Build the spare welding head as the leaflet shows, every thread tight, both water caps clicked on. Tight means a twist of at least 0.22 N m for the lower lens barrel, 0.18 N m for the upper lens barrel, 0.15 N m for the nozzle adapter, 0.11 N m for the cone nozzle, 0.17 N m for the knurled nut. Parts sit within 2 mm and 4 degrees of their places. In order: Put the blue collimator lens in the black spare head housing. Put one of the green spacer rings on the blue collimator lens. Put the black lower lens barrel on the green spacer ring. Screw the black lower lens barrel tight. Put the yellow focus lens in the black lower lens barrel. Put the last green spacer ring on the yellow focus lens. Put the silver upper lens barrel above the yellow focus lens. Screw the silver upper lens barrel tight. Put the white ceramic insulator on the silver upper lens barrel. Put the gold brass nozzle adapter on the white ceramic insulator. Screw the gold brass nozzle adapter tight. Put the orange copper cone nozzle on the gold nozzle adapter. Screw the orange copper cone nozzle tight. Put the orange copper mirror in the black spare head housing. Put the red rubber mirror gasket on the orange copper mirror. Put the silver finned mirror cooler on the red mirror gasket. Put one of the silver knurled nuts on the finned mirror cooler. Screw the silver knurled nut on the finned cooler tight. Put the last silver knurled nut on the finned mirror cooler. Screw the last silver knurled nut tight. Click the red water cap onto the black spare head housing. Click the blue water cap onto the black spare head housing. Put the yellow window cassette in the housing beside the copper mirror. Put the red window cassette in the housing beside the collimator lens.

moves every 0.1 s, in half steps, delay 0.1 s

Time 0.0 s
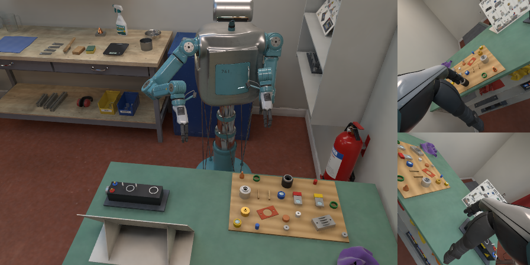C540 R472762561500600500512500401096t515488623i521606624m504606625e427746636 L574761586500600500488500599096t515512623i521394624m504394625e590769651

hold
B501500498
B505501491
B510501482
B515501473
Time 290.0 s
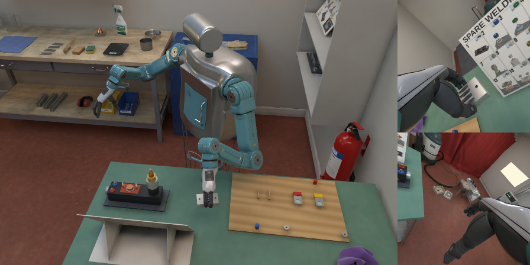C540 R368762608500600500417500444096t515488623i521606624m504606625e414746681 L496772466501600500495500600048t515485624i524422625m506422625e545768518

L399482525500506500500e372506537
L395482527497506500500e395492525
L394484529499506502500e412482515
L393486531
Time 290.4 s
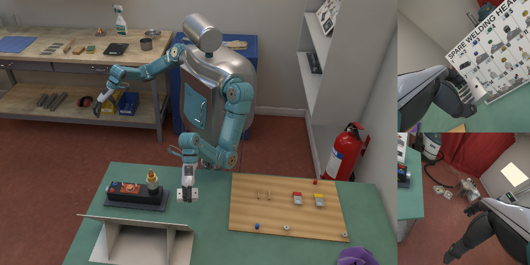C540 R368762608500600500417500444096t515488623i521606624m504606625e414747681 L475768471500600500499500600048t515485624i524422625m506422625e517770525

L393486533500504500500
L392488538500506500500
L394490539
L397494541499504502500e445468508
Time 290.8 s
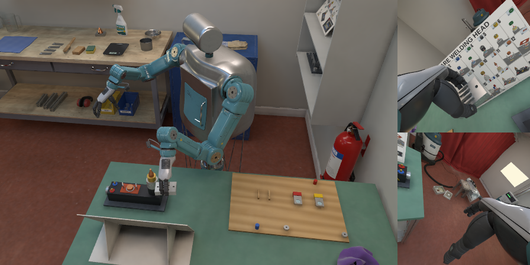C540 R368762608500600500417500444096t515488623i521606624m504606625e414746681 L452765478501600500502500600048t515485624i524422625m506422625e501764528

L398500547499506502500e456466494
L399508548500506503500e463464486
L404520552502506501500e465464486
L410532557502506501500e469468491
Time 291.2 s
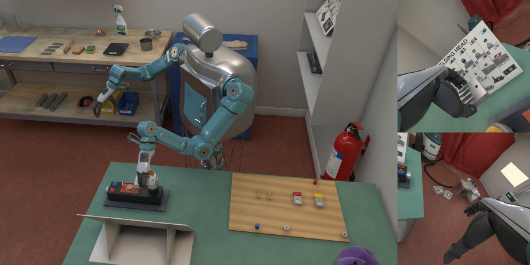C540 R368762608500600500417500444096t515488623i521606624m504606625e414746681 L430766488501600499506500600048t515485624i524422625m506422625e491757528

L419546561502506501500e472472496
L441544550500506503500e480480500
L472524526e493492499
L494508508
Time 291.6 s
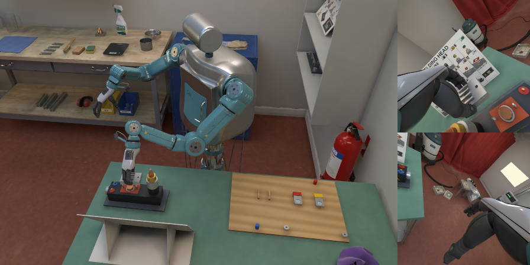C540 R368762608500600500417500444096t515488623i521606624m504606625e414746681 L413774499501600499510501600048t515485624i524422625m506422625e484751527

hold
hold
L485532526502504501500e497498500
L469564549e492494504
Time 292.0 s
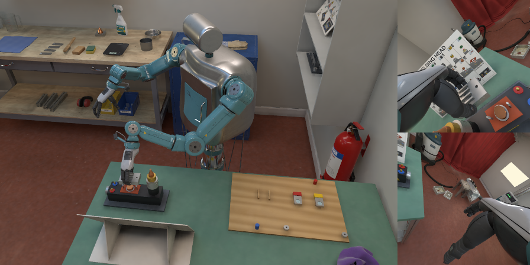C540 R368762608500600500417500444096t515488623i521606624m504606625e414746681 L412775500500600499510501599048t515485624i524422625m506422625e484751527

L472566549500504500500e491494505
L486546535500504500500e495498504
L496524518e499500502
hold
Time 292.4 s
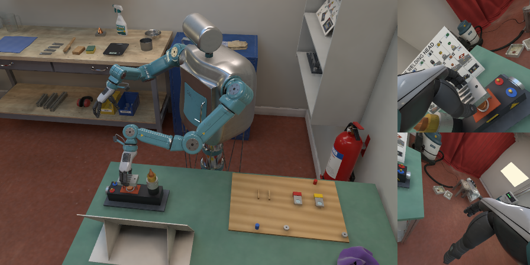C540 R368762608500600500417500444096t515488623i521606624m504606625e414746681 L407787509500600500514500599048t515485624i524422625m506422625e483750528

L500500500
hold
hold
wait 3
L500504500
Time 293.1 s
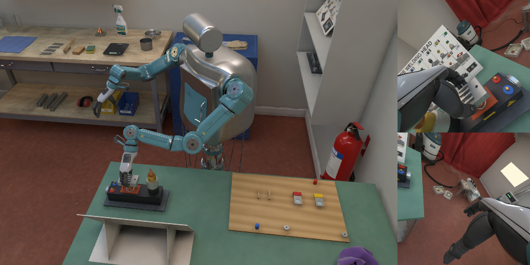C540 R368762608500600500417500444096t515488623i521606624m504606625e414746681 L407789510500600500514500599048t515485624i524422625m506422625e483750528

L500512500502502501500e505502491
L502514501e504500488
L500512500t501475495i498513498m501512497e503498490
hold
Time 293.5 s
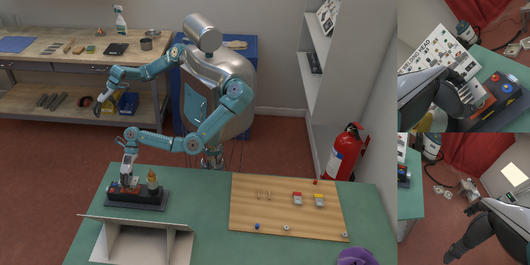C540 R368762608500600500417500444096t515488623i521606624m504606625e414747681 L407791510499600501515499599048t515485624i524422625m506422625e484750527

hold
hold
hold
L500516500
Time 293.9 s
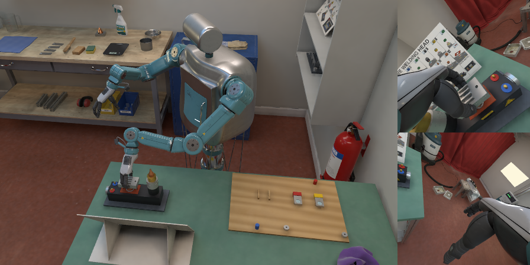C540 R368762608500600500417500444096t515488623i521606624m504606625e414747681 L407792510499600501515499599048t515485624i523422625m507422625e484750526

L500534500
L502536501
L502526501499500502500
L500518500
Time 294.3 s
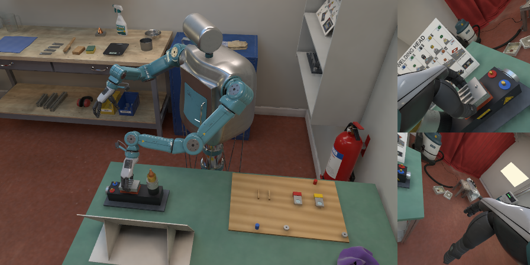C540 R368762608500600500417500444096t515488623i521606624m504606625e414747681 L407798510499600501515499599048t515485624i523422625m507422625e484751527

L500512500
L500506500
hold
hold
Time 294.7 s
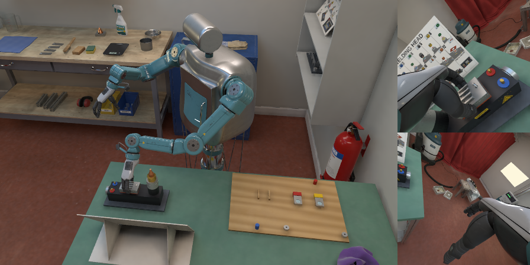C540 R368762608500600500417500444096t515488623i521606624m504606625e414747681 L407800510499600500515500599049t515486624i523422626m507422625e485752528

Lt501481497i499510499m499509498
Lt500494500i500503500m500503500
Lt500501500i500499500m500499500
Lt500501500i500499500
Lt500501500i500498500m500498500
Lt500502500i500498500m500498500
Lt500505500i500494500m500494500
Li500495500m500495500
Lt500503500i500497500m499497500
L500496500t500501500
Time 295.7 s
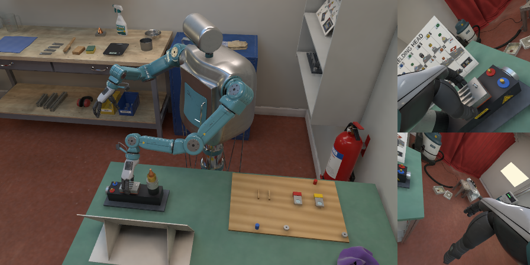C540 R368762608500600500417500444096t515488623i521606624m504606625e414747681 L407800510499600500515500599061t515491625i523416626m507416625e485752528

L500476500t500499500
L502452497t500499500
L515444474500494500500
L533452445500488500500
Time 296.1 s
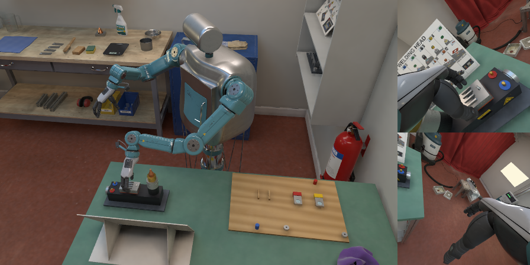C540 R368762608500600500417500444096t515488623i521606624m504606625e414747681 L407795510499600500515500599062t515492625i523415626m506415625e485751527

L549462427501486498500e532496449
L561468425501486498500e539500447
L542480452498490499500
L516494482
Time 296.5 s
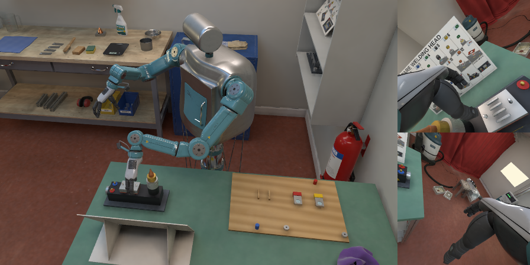C540 R368762608500600500417500444096t515488623i521606624m504606625e414746681 L417786496499600500505500600062t515491625i523415626m506415625e491751517

hold
hold
hold
Le497508513
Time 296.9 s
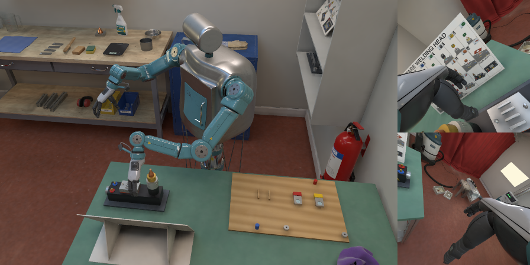C540 R368762608500600500417500444096t515488623i521606624m504606625e414746681 L419785494499600500504500600062t515491625i523415626m506415625e492751516

Le497518530
Le495522539
L500500500500500500500e494522544
Le493518538
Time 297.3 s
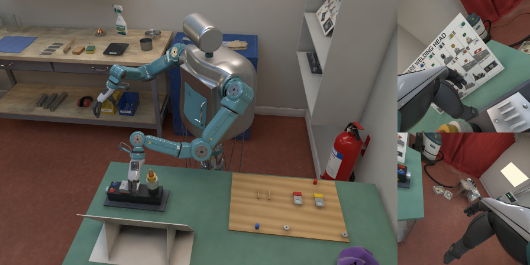C540 R368762608500600500417500444096t515488623i521606624m504606625e414746681 L419785494499600500504500600062t515491625i523415626m506415625e491754521

hold
hold
hold
L507474498500494500500
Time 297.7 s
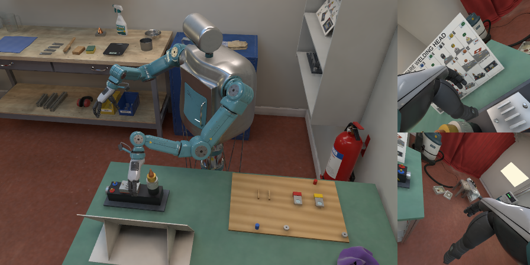C540 R368762608500600500417500444096t515488623i521606624m504606625e414747681 L419785494499600500504500600062t515491625i523415626m506415625e491756526

L514446495500490500500
L534434489500486500500
L555434482500484500500e503508515
L578450475500484500500e505530552
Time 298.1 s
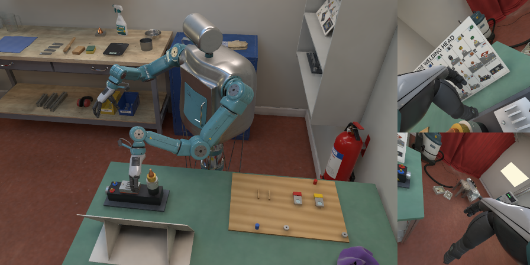C540 R368762608500600500417500444096t515488623i521606624m504606625e414746681 L422776493499600500497500600062t515491625i523415626m506415625e490755524

L595472470501484498500e514540564
L605494465501484496500e527540546
L607506464500486497500e539536528
L607512464500488497500e547534514
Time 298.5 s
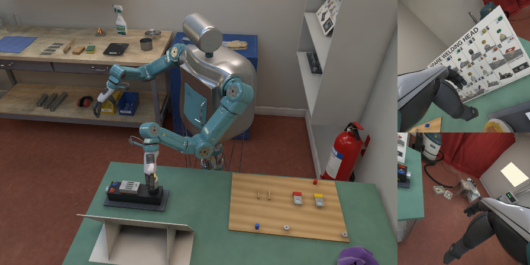C540 R368762608500600500417500444096t515488623i521606624m504606625e414747681 L441769487498600501486499599062t515491625i523415626m506415625e493762534

L607514464500488497500e552532505
L605516465500486497500
L604516464498486499500
L604514464498488499500
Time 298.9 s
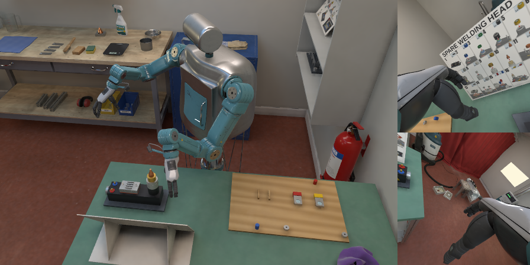C540 R368762608500600500417500444096t515488623i521606624m504606625e414747681 L463771479499600501477499597062t515491625i523415626m506415625e504769536

L604514464500488497500
L603514466500486497500
L603516466500486500500
L604516467500488500500
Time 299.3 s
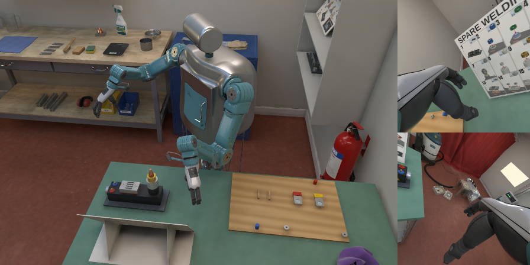C540 R368762608500600500417500444096t515488623i521606624m504606625e414746681 L485774471499600500468500595062t515491625i523415626m506415625e517773534

L604514467500488497500
L604514467500486497500
L605514470500486500500e557504499
L606514474500486500500
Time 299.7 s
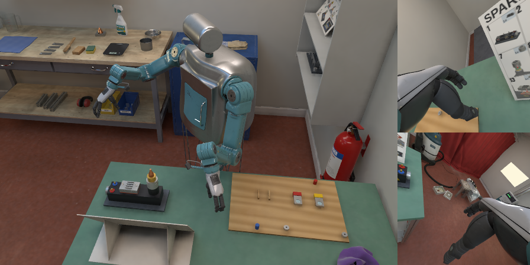C540 R368762608500600500417500444096t515488623i521606624m504606625e414746681 L508778464500600500459500591062t515491625i523415626m506415625e528775534

L608514475498488499500
L607516477498488499500
L606516481500486500500
L606514484500486500500
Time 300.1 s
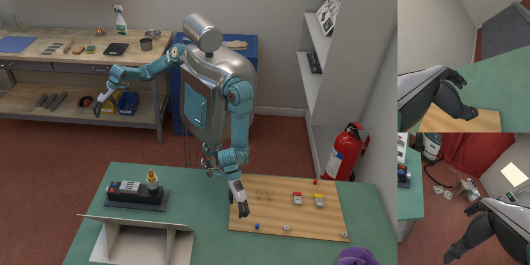C540 R368762608500600500417500444096t515488623i521606624m504606625e414746682 L531781458499600500451500587062t515491625i523415626m506415625e540775535

L608514485500488497500
L608514488500488497500
L609514491498486499500
L609514494498486499500e545492507
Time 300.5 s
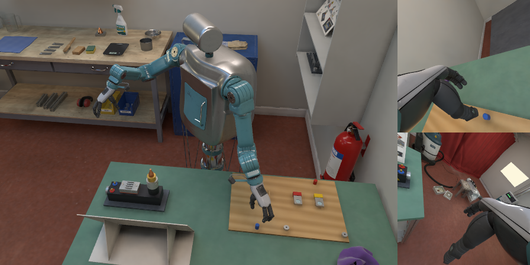C540 R368762608500600500417500444096t515488623i521606624m504606625e414746682 L554784455500600500443500582062t515491625i523415626m506415625e548775536

L609516496500488500500
L609516496500488500500
L609514496498486499500
L608514498500486497500
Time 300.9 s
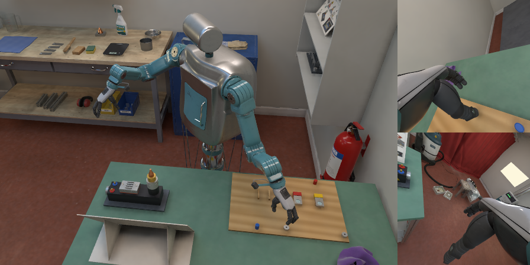C540 R368762608500600500417500444096t515488623i521606624m504606625e414746682 L577787454499600500435499576062t515491625i523415626m506415625e557773537

L608514498500486497500
L608516498500488500500
L609516496500488500500
L609514496498486499500
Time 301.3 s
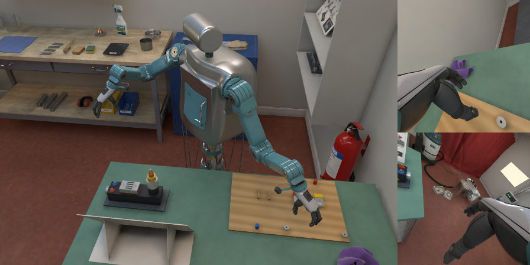C540 R368762608500600500417500444096t515488623i521606624m504606625e414746682 L600790453499600500428499569062t515491625i523415626m506415625e565770535

L608514498500486497500
L608514498500488497500
L608516498498488499500
L606522497498488499500
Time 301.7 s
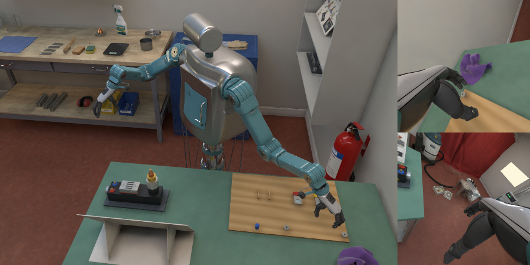C540 R368762608500600500417500444096t515488623i521606624m504606625e414746682 L624793453500600500422499562062t515491625i523415626m506415625e574764531

L602530496500488497500
L577536499500488497500
L546538500500490497500
L520526500500494497500
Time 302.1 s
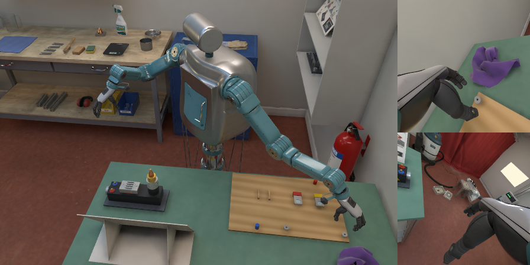C540 R368762608500600500417500444096t515488623i521606624m504606625e414746682 L644799452499600500416499555062t515491625i523415626m506415625e581755524

L506510499
hold
hold
hold
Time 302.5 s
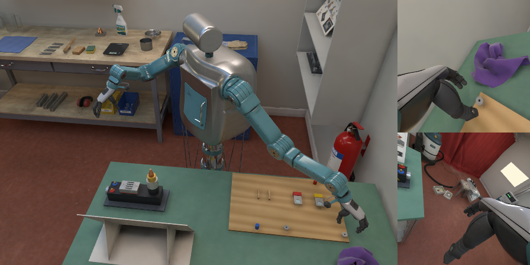C540 R368762608500600500417500444096t515488623i521606624m504606625e414746681 L647803452500600500415501553062t515491625i523415626m506415625e582754523

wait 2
L498522499t500495500i500505500m500506500
L497544498t500489500i500511500m500511500
L495554496t500489500i500511500m500512500
L498550496500498500500t500489500i500511500m500511500
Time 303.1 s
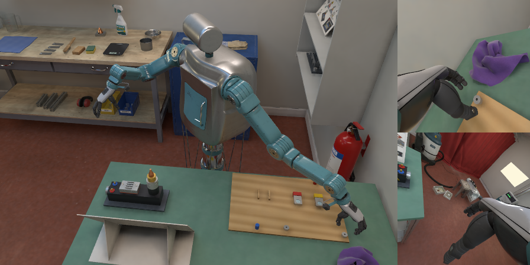C540 R368762608500600500417500444096t515488623i521606624m504606625e414746681 L646807452500600500415500553053t515487625i523420626m506420625e581754522

L498540499t500497500i500506500m500505500
L500528500500500500500t500497500i500504500m500503500
L500514500t500500499
Lt500494499i500504499m500504499
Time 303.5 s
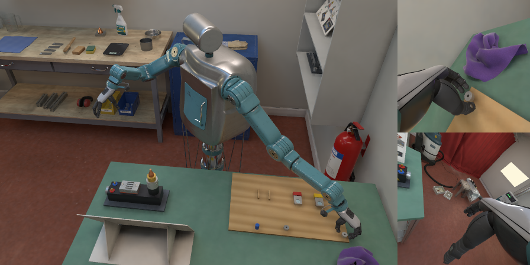C540 R368762608500600500417500444096t515488623i521606624m504606625e414746681 L646816451500600500415500552034t515479625i523430626m506430625e581753520

Lt500498500i500501500m500501500
Lt500496500i500502500m500502500
Lt500500501i500502500m500502500
Lt500496500i500505500m500505500
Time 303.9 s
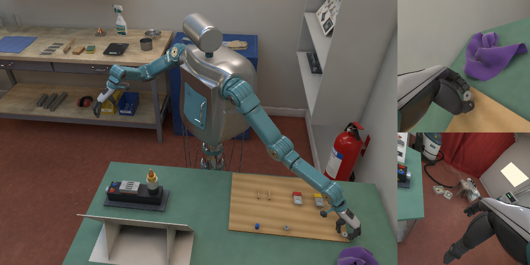C540 R368762608500600500417500444096t515488623i521606624m504606625e414746681 L646816451500600500415500552028t515475624i523432625m506432625e581753520

L500502500t500496500i500505500
L500504500t500495500i500505500m500504500
Lt500495500i500501500m500505500
L500502500t500498500i500499500
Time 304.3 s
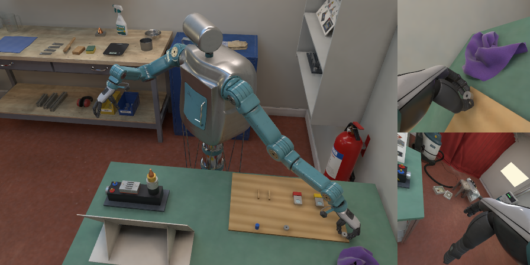C540 R368762608500600500417500444096t515488623i521606624m504606625e414746681 L646817451500600500415500552019t515471625i524437626m506437625e581753520

L499504502t500498499i500502499m500500499
Lt500493498i500505499m500502499
L500502500t501492498
L500486500t501491498i499505499m500504499
L500468500t501491497m500504498
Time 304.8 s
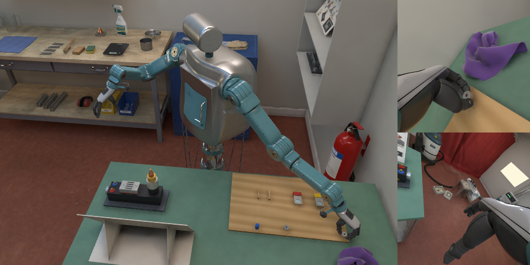C540 R368762608500600500417500444096t515488623i521606624m504606625e414746681 L646817451500600500415500552017t515470624i524438625m506438625e581753520

L500462500t501490498i499506499m500506498
L500466500t501490497i499506498
L500480500i499507498
Lt501489497
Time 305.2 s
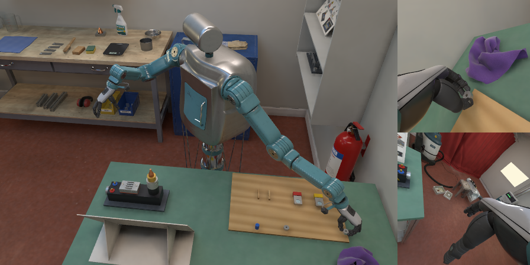C540 R368762608500600500417500444096t515488623i521606624m504606625e414746681 L646810451500600500415500552016t515469624i524439626m506439625e581754522

hold
Lt501488497
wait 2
Lm500506497 B502499496
Lt501487496 B507496484
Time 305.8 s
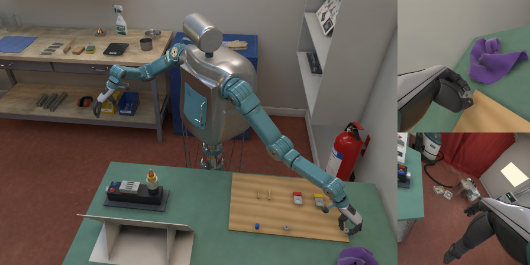C540 R368762608500600500417500444096t515488623i521606624m504606625e414746681 L646810451500600500415500552016t515469624i524439625m506439625e581754522

Li499507498 B513491467
B519486451
B524483440
L499498502t501486496 B526482435
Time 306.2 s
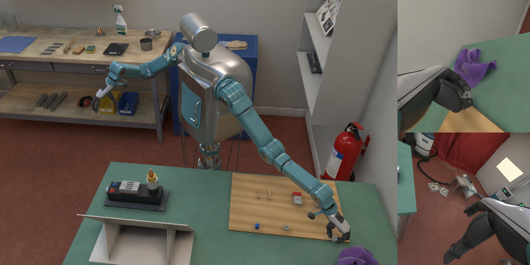C540 R363762621500600500412500452096t515488623i521606624m504606625e415746690 L625810440500600500420500560015t516469624i525439625m507439625e567754516

B526482436
B523484442
B518487453
B512492468
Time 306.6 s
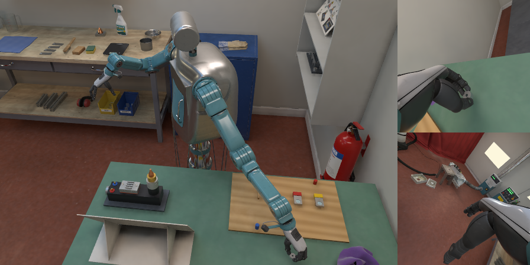C540 R354762650500600500405500470096t515488623i521606624m504606625e419746707 L577810421501600500433500574015t516469624i525439625m507439625e534754507

B506496485
hold
hold
hold
